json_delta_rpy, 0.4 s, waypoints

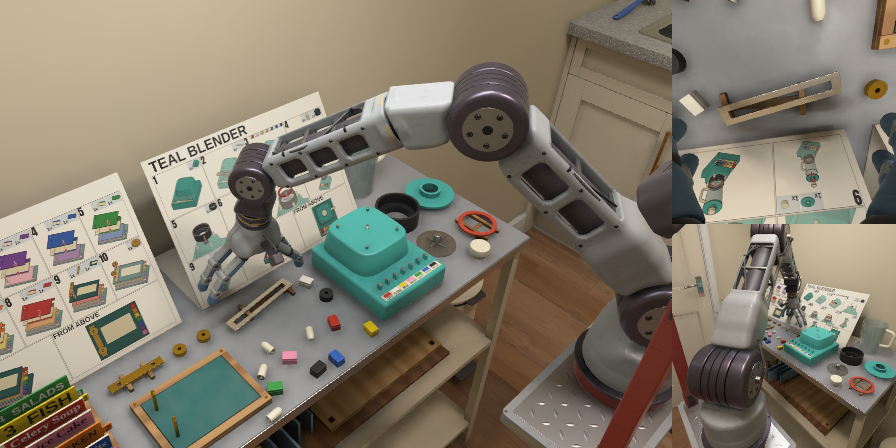R 877 382 72, 12 1 -99, 12 99 3, 126, tips 18 -92 135, 18 91 135, -18 91 135, -18 -91 136. Base. Camera 139 881 924, 56 -54 -63, -68 -73 2

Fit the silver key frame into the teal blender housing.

{"arm": {"position": {"x": 1.5, "y": -0.3, "z": -20.8}, "rotation": {"roll": -2.1, "pitch": -1.7, "yaw": 14.5}, "thumb": {"thumb_x": 0.0, "thumb_y": -0.2, "thumb_z": 0.0}, "index": {"index_x": 0.0, "index_y": 1.4, "index_z": -0.8}, "middle": {"middle_x": 0.0, "middle_y": 1.2, "middle_z": -0.9}, "ring": {"ring_x": 0.0, "ring_y": -1.1, "ring_z": -0.6}}, "base": {"forward": 0.1, "left": 0.0, "turn_left": 0.0}}
